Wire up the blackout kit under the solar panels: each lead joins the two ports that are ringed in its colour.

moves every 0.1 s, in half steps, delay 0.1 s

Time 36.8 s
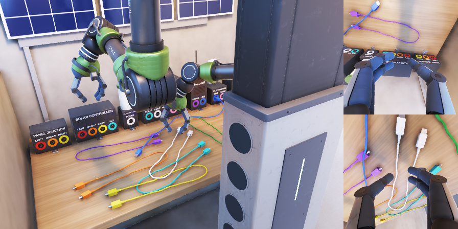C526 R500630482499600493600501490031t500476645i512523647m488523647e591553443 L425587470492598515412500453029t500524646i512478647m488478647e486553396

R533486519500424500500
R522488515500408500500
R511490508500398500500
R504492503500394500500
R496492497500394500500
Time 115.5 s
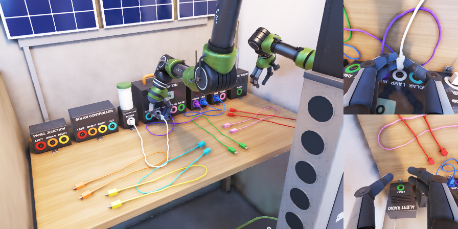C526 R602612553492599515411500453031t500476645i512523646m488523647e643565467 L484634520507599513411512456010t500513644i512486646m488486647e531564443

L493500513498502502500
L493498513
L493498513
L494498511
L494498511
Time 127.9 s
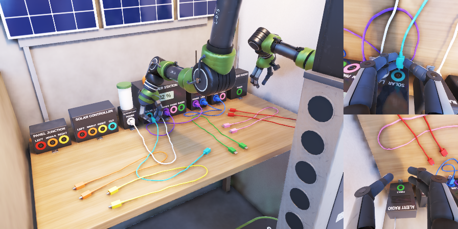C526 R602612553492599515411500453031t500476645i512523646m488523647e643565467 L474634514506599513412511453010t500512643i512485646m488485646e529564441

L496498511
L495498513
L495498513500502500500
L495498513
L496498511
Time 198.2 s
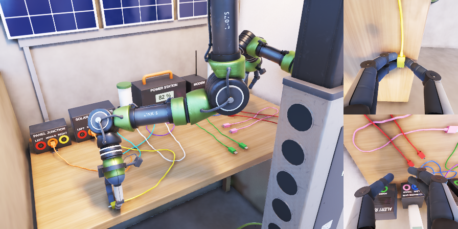C526 R584613543492599515412500453029t500476645i512523646m488523647e627565459 L454641398493600497543500410014t500516647i512485647m488486648e534565414

L502494498t500460470i500534481m500534480
L502484498t500462472
L502468498t500463474m500535480
L502456498i500534481
L500452500t500464475
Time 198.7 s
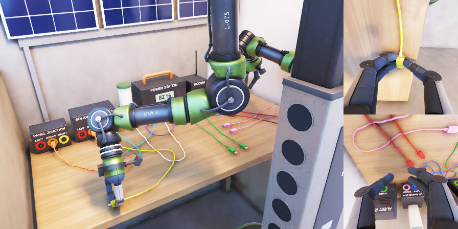C526 R584613543492599515412500453029t500476645i512523646m488523647e627565459 L454640398494600497543500410010t500512643i512485646m488486647e535565414

L500456500
L500470500
hold
hold
hold
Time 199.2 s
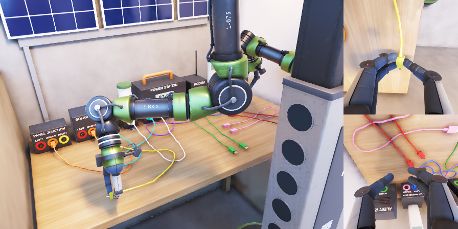C526 R584613543492599515412500453029t500476645i512523646m488523647e627565459 L454632398493600497543500410010t500512643i512485646m488486647e536565414

hold
L490496510
L476490526
L458484545500504500500
L444482562502510500500
L429480577502520500500
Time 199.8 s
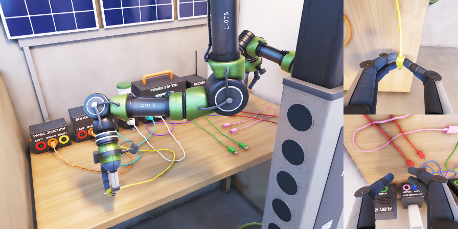C526 R584613543492598515412500453029t500476645i512523646m488523647e627565459 L451631401494600497543500410010t500512643i512485646m488486647e533565414

L418480591504528501500
L411482598504538501500t500464476i500535480m500536479
L410484602504546501500
L410488602504554501500
L407492604506560501500
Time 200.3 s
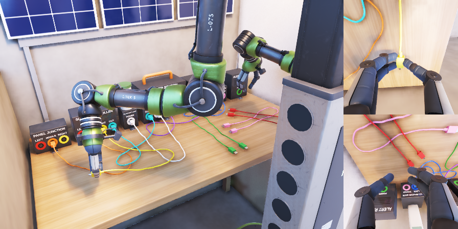C526 R584613543492599515412500453029t500476645i512523646m488523647e627565459 L435628419493600499524501403010t500512644i512485646m488486647e518566415

L408496602506568501500
L408498602506572501500
L413500598506576501500
L415502595508578502500
L420506590508580502500
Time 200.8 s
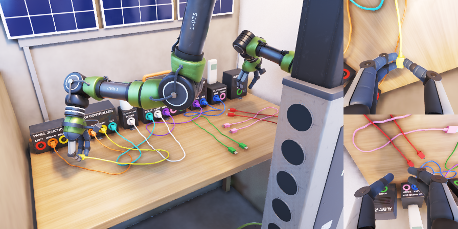C526 R584613543492599515412500453029t500476645i512523646m488523647e627565459 L416627439494600506478504403010t500512644i512485646m488486647e504564422

L423508586508582502500
L426510583506582501500
L429514579506580499500
L435518577504572499500
L443522570504562499500t500465477m500536478
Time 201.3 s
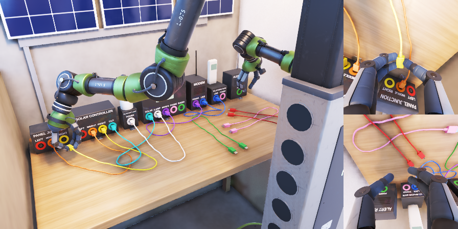C526 R584613543492599515412500453029t500476645i512523646m488523647e627565459 L401629457500599512430508429010t500512644i512485646m488486647e491559429

L455524558504544501500
L468522545504528501500
L484514527502514500500
hold
hold
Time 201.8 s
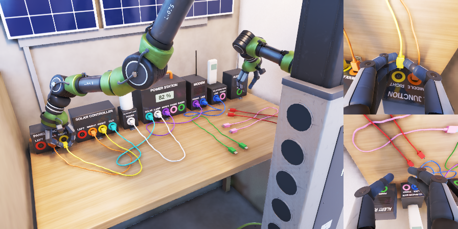C526 R584613543492599515412500453029t500476645i512523646m488523647e627565459 L392634469505599513412510454010t500512644i512485646m488486647e480553434

hold
hold
hold
L499498504502502502500
L496498507
L496498511502504500500
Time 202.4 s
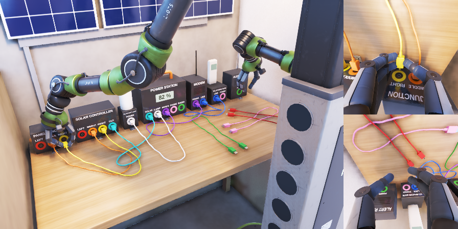C526 R584613543492599515412500453029t500476645i512523646m488523647e627565459 L391634470505599513411510455010t500512644i512485646m488486647e479552435

L496496511
L495496513500504500500
L495496513
L495496513
L495498513
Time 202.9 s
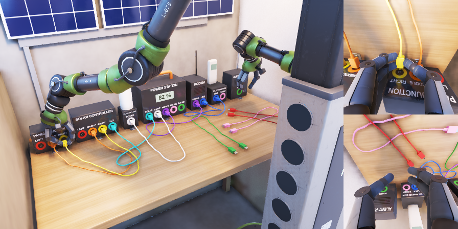C526 R584613543492599515412500453029t500476645i512523646m488523647e627565459 L390634472505599513410510457010t500512644i512485646m488486647e478551436

L495498513
L495496513t500466478i500535479m500536477
L495496513
L495496513
L493496515
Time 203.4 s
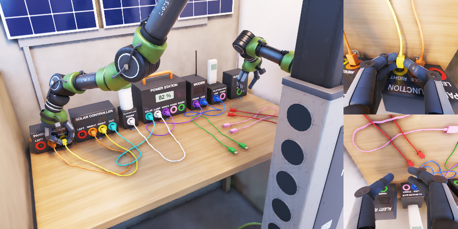C526 R584613543492599515412500453029t500476645i512523646m488523647e627565459 L389634475505599513410510457010t500513644i512486646m488486646e475549438

L492494517
L490494520
L489494522
L487494524
L487494526t500463473i500533482m500534481
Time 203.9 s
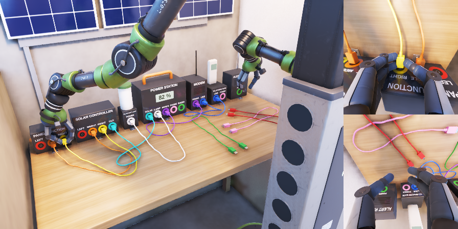C526 R584613542492598515412500453029t500476645i512523646m488523647e627565459 L388634476506599512410511457010t500513644i512486646m488486646e473547440

L484494529
L486494530504500503500
L483494533
L482492537
L479492543
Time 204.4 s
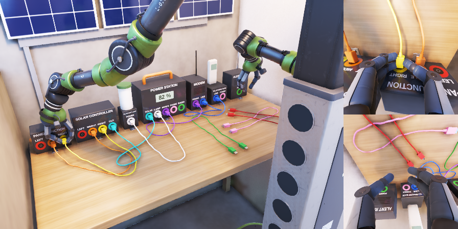C526 R584612542491598515412500453029t500476645i512523646m488523647e627565459 L388634476507599511410511458009t500512643i512485646m488486646e470545441

L499504504500500500500 B500500500
hold
hold
L499502506
L498502508
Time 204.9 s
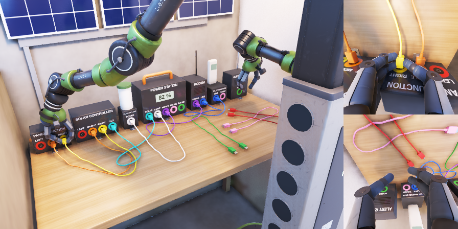C526 R584613543492598515412500453029t500476645i512523646m488523647e627565459 L388635476507599511410511459009t500512643i512485646m488486646e471545441

hold
hold
L502502502
L505502495
L506502493
